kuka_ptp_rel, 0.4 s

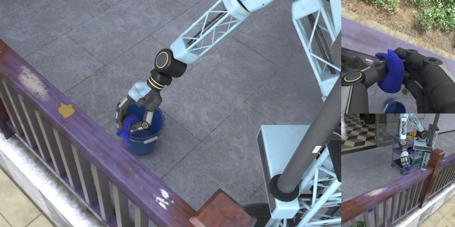R joints -32 43 40 113 40 15 -41, 246 690 1062, -34 55 -76, 54 78 32, 18, tips 0 -26 175, 30 1 176, 0 15 178, -30 6 177. Torso joints 627. Camera -586 624 2263, 59 -7 -81, -3 -100 6

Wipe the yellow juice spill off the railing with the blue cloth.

PTP_REL {A1 -0.05, A2 0.01, A3 -0.05, A4 -0.03, A5 -0.01, A6 0.00, A7 0.03}
GRIP(3.4)
